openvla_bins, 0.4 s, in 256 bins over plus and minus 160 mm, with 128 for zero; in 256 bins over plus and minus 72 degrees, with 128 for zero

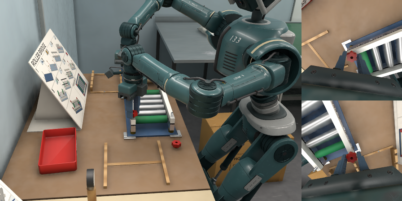R -94 -91 1392, -3 89 45, -100 -6 4, 32. L -61 41 1136, -3 89 46, 51 -38 77, 32. Base. Camera 647, 3 -89 -45

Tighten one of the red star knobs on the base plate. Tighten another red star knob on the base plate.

128 129 129 130 71 99 106 128 128 128 130 71 99 105 128 128 128
